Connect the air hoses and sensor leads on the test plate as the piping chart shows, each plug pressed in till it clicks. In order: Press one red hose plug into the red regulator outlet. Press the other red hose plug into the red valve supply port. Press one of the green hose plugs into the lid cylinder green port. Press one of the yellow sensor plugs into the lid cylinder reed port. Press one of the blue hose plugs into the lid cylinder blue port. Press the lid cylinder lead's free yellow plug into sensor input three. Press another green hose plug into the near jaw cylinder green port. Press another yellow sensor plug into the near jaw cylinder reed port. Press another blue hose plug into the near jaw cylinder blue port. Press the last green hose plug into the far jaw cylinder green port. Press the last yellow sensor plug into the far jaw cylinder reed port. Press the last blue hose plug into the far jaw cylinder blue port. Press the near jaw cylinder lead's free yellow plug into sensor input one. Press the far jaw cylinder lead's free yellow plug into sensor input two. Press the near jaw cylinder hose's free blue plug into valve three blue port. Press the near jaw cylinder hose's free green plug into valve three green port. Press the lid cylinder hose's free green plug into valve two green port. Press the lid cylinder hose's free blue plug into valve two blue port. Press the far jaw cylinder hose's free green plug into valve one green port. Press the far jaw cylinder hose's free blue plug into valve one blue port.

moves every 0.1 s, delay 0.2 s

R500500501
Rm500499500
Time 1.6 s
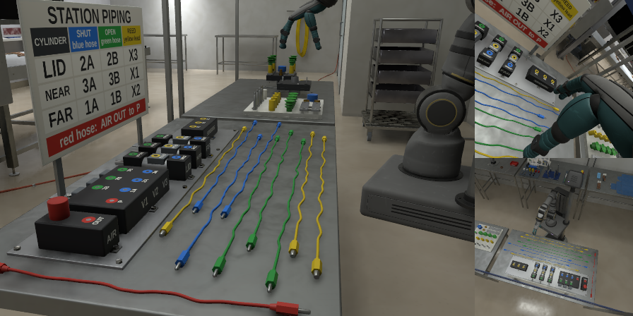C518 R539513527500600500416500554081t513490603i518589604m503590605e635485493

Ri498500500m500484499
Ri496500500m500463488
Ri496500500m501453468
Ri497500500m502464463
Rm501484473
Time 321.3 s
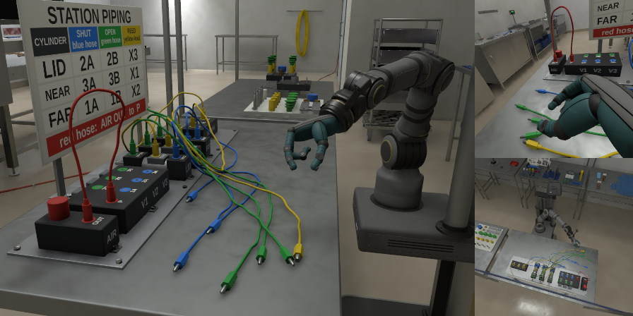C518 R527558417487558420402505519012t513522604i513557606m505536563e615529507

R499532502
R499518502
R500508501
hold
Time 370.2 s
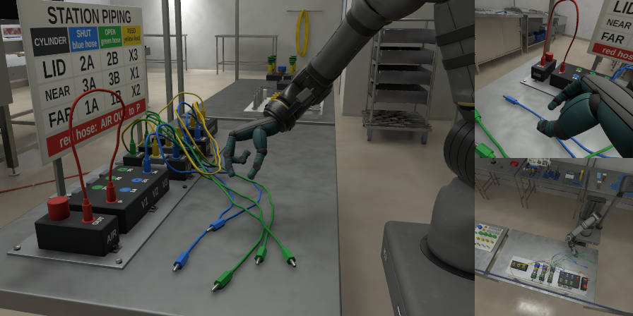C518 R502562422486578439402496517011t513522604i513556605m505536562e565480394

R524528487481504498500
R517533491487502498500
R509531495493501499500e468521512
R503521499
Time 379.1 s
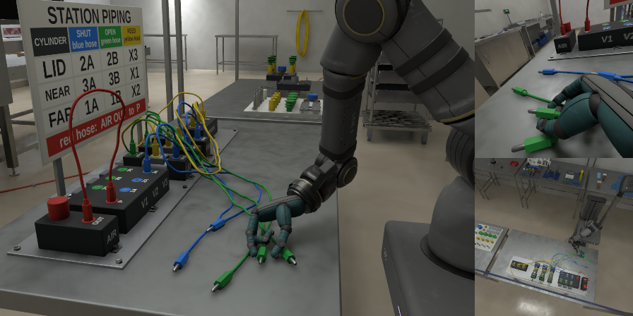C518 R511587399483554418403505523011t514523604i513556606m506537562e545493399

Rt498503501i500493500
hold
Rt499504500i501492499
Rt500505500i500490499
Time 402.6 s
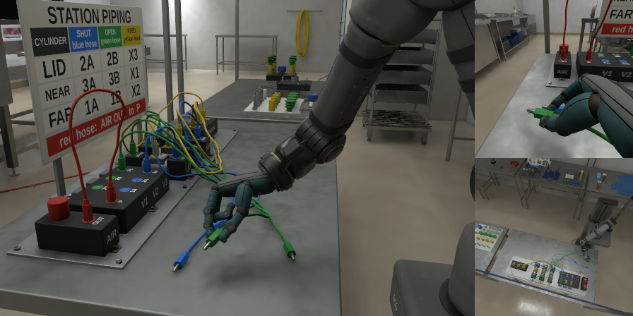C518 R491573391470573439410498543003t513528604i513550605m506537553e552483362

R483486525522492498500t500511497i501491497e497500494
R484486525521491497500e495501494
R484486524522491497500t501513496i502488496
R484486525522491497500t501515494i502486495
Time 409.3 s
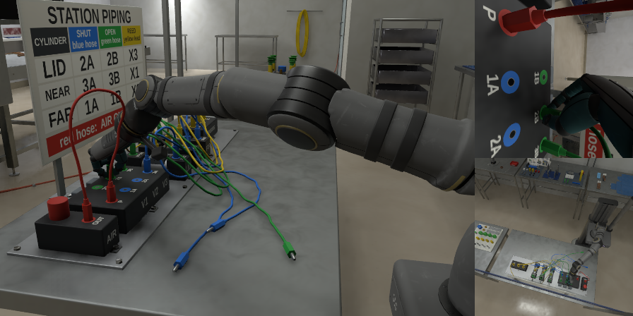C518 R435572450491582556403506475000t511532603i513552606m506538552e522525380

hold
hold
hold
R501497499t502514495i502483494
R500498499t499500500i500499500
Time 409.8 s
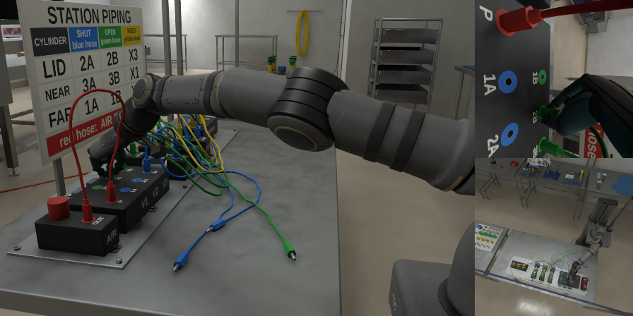C518 R435572450492582556403507475000t512532603i513552606m506538552e522525381

R499499498t500499500i500501500
R498499498t500499500i500501500
R498494496t500499499i500502499e499501494
R499487492t500499499i500503499
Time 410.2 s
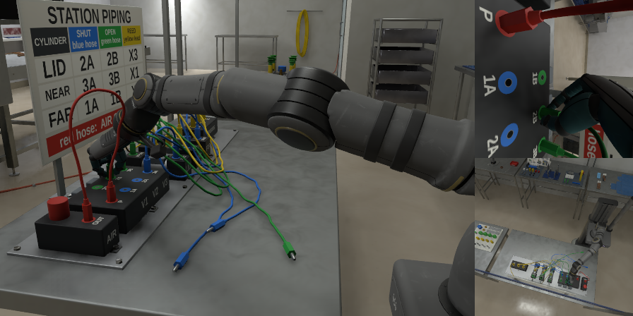C518 R435572450492582556403507475003t512530604i513553606m506538552e522525381

R501473487t501495500i500503500m500499504
R503461484t501494500m500499505
R508451483497502501500t501495501m499500506
R514448484493504501500t500498501m499500505
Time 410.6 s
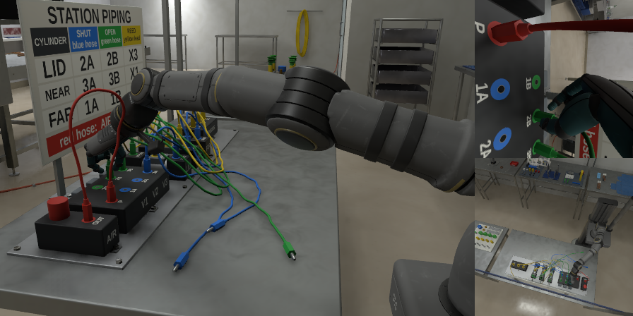C518 R435568448491582556403507475008t512527603i513556605m506537553e522523378

R522458488487506502500i500499500m500500504
R528472493483508502500
R532486497480509503500m500500502
R533492499479509503500
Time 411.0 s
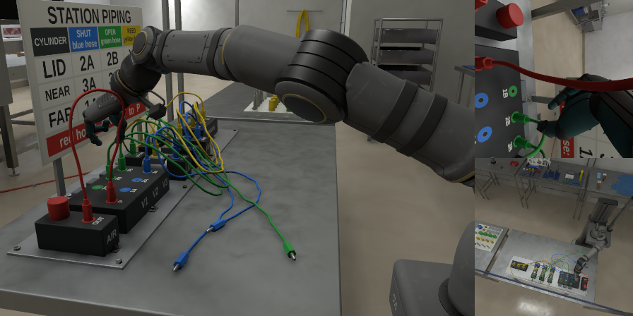C518 R438553442492585553403504478012t513522604i513557606m505537559e524513372

R533494500478509503500e512483501
R533494500478509503500m500500501e511486503
R533494500479510503500
R534495500479510503500
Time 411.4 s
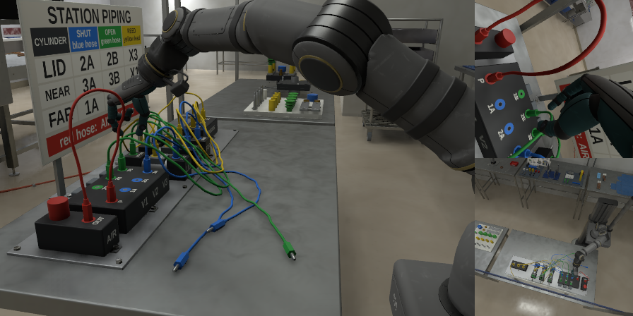C518 R450547440493595529401496489011t513522605i513556606m505536562e529504372

R534496500479510503500
R533497500478509503500
R532500500479509503500
R532501501479509503500
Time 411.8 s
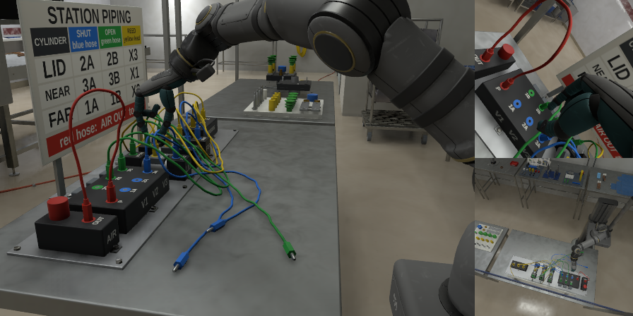C518 R462546439491599505400491503011t513522605i513556606m505536562e533499373

R531504501479510503500
R530507501478510503500
R529510501478510503500
R529512501479509503500e505500510
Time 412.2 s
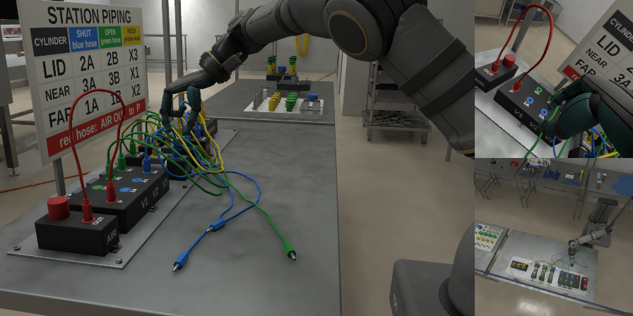C518 R473546439486597481402489517011t513522605i513556606m505536562e538495376

R529515501479509504500
R528519501479509504500
R527523501479509503500
R526525501479509503500
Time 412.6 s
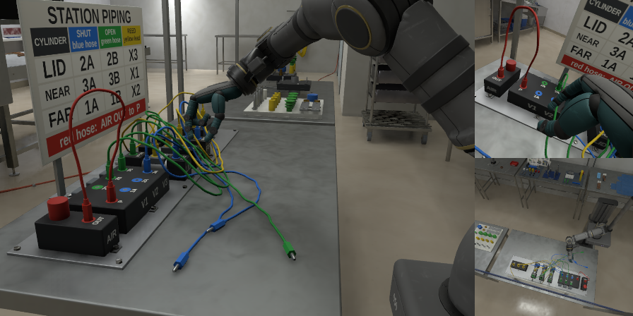C518 R482549438480590461405491529011t513522605i513556606m505536562e540495379

R525527501479509503500
R525528502479510503500
R523535502481509503500
R520540501483507503500
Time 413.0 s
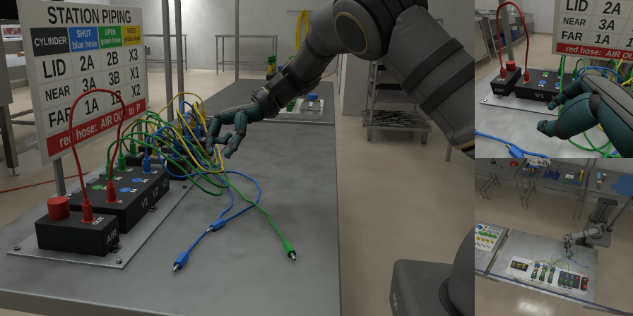C518 R491556438471576442409497542011t513522605i513556606m505536562e542497385

R513540500489505502500e494523519
R506534500
R501521500
R500510500500500500500
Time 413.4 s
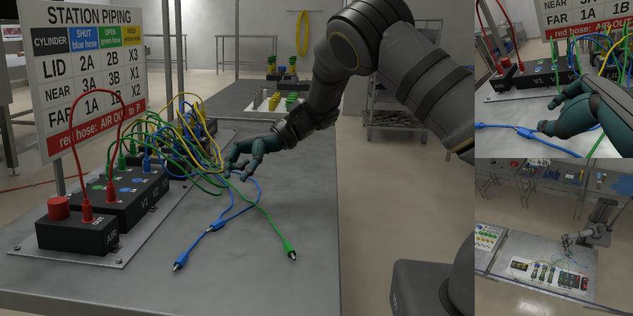C518 R499570438461559429414504551011t513522605i513556606m505536562e541503392

hold
hold
hold
R494503491500502499500
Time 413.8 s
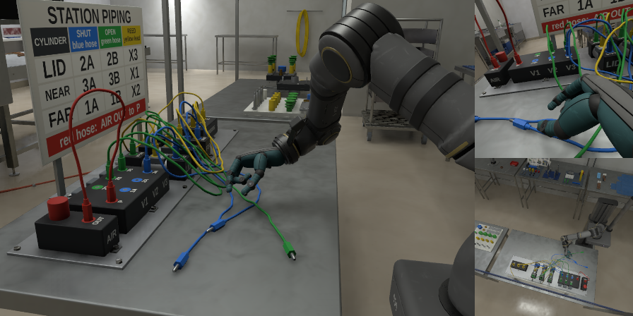C518 R500576438460558429415505552011t513522605i513556606m505536562e540506394

R489507481500504499500
R483511471500506500500
R481513467500506500500
R484517470500505500500
R489518476
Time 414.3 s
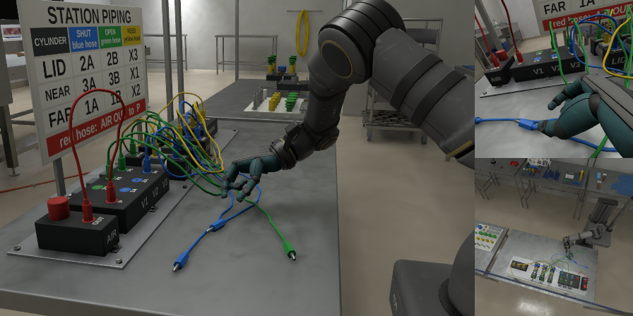C518 R497577434458558430416505554011t513522605i513556606m505536562e539504390

R497516484500502499500
R503511489
R507507493
R508505495
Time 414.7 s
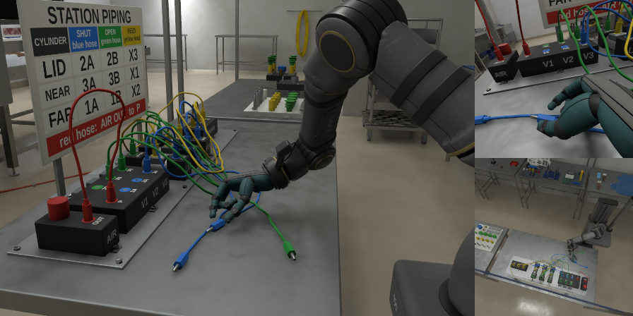C518 R492583424454558432419505559011t513522605i513556606m505536562e537502386

R506506498
R503507500e495506502
R501506501
hold
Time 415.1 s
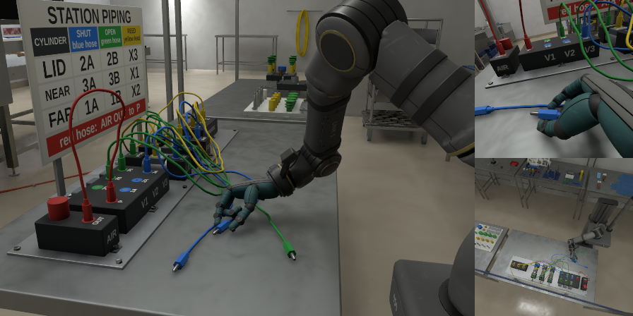C518 R494586422454558433420506560011t513522605i513556606m505536562e537502386

hold
hold
Rt500506500i499495500
hold
Rt500506500i499494500
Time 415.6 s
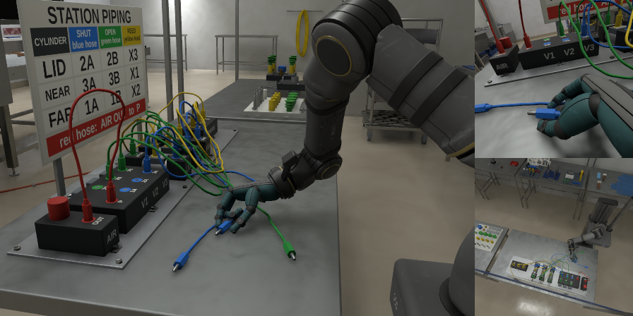C518 R495587422454558433420505559011t513522605i514555606m505536562e536503386

Rt500505500i500492499
R500503499t500501500i500493499
Rt501509497i501487496m500500499
Rt502517493i503480492m500500497
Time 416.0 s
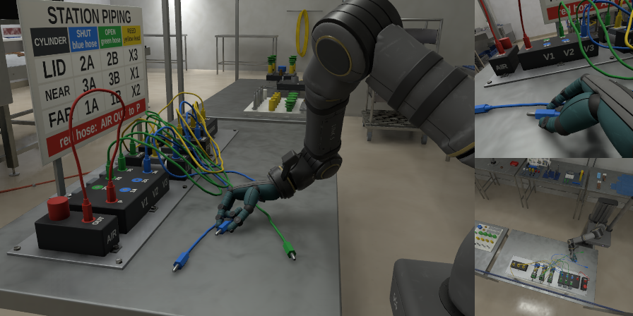C518 R495587422454558433420505559005t513527605i513554607m505536562e536503386

Rt503524490i504475488
Rt502523490m500500497
Rm500500497
R500496500i503478490
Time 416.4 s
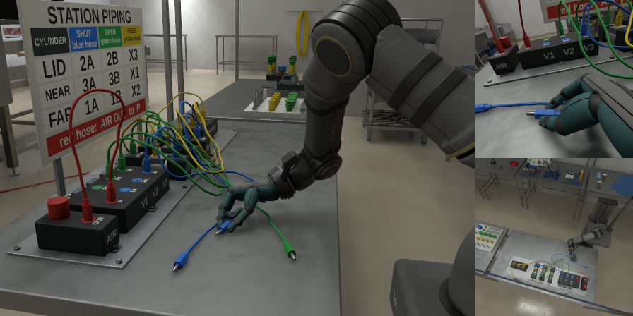C518 R495587422454558433420505559002t514529604i515550606m505536560e536504386

R501485502500500500500m500500497
R499473503503498500500
R496466505508496500500t504517494i502484494m500500497
R491469505514493499500t505511497i501490497
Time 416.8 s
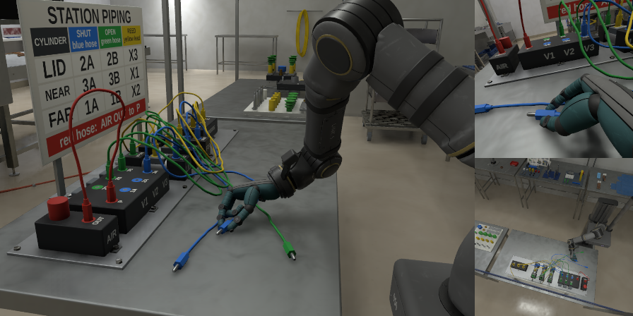C518 R495586422454558433420506559001t511529604i514550605m505537557e537502386

R488476504518491498500m500500498
R487482504519489498500m500501498
R486485503520489498500t503512496
R486487504520490498500
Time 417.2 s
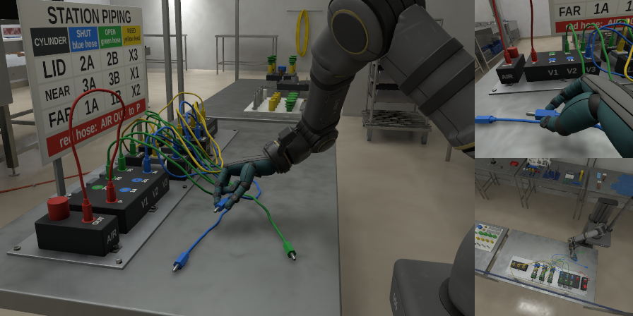C518 R493575424459568439416498554002t512528605i514550606m505537554e540496381

R485487503520490498500
R486487503520490498500e499496486
R486487503520490498500
R486487503520490498500
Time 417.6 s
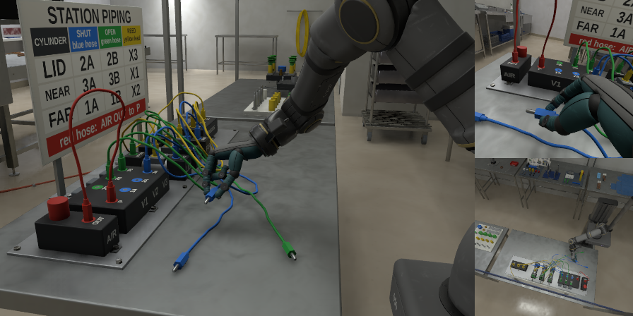C518 R488571425468582452410489541003t513529605i514550606m505538553e541493376

R486487503520490498500
R486487503520489498500
R486488502520489498500
R486488502520489498500
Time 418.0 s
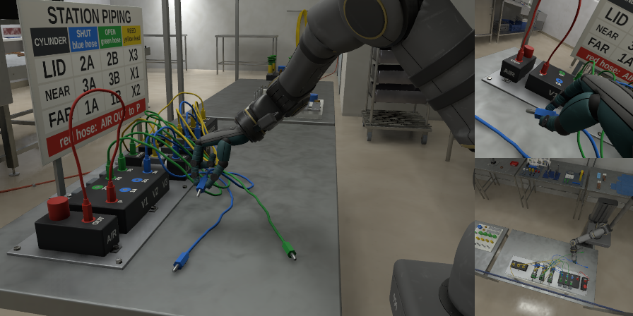C518 R484567427475592470405483526003t513529605i514550606m505538553e541492372

R486488503520490499500
R486488502520490498500
R487488503520490498500
R487488503520490498500
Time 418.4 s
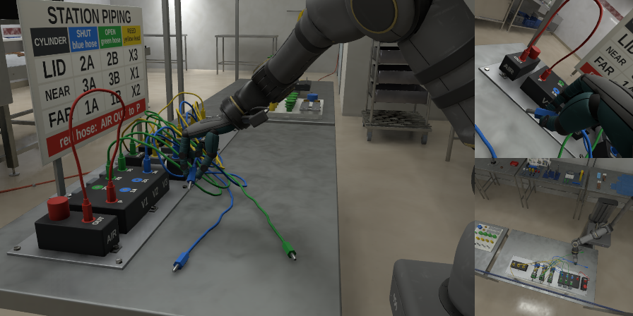C518 R479563428480597488402481510003t513529605i514550606m505538553e542490368

R487489503519490498500
R485490504519490498500e496502492
R483492506518490498500
R480495508518491499500
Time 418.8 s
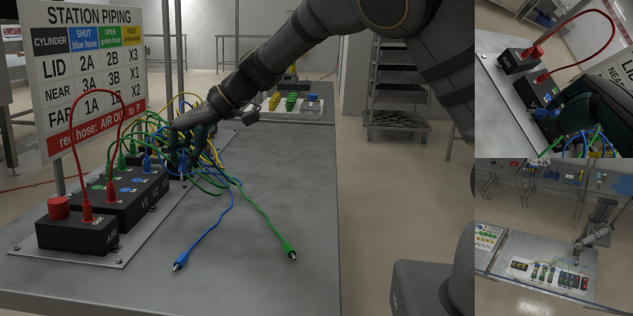C518 R474559430482598512402483492003t513529605i514550606m505538553e542489365

R479498511517492499500
R476500512516492499500
R475502514515492499500t502513496i501488496
R473504515514492499500t501515495i501486495
